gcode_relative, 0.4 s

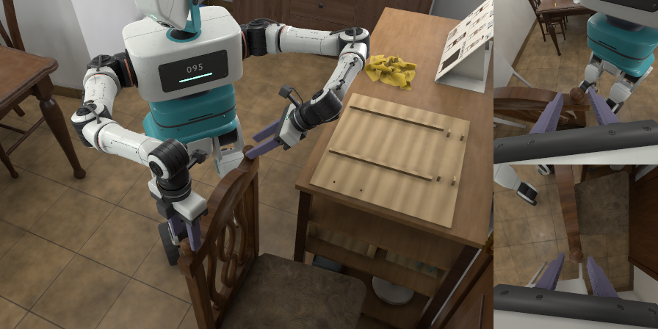R 610 -177 1029, 0 0 -100, 89 46 0, 52. L 386 86 1020, -44 -55 -71, -78 62 0, 58. Base. Camera 1206 -239 1880, -64 24 -73, 37 93 -3

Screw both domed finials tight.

T1 G91 G1 X0.4 Y0.3 Z0.2 A0.3 B0.3 C38.2 S51.5
T2 G91 G1 X4.3 Y5.4 Z22.3 A9.6 B-7.5 C-1.1 S57.6
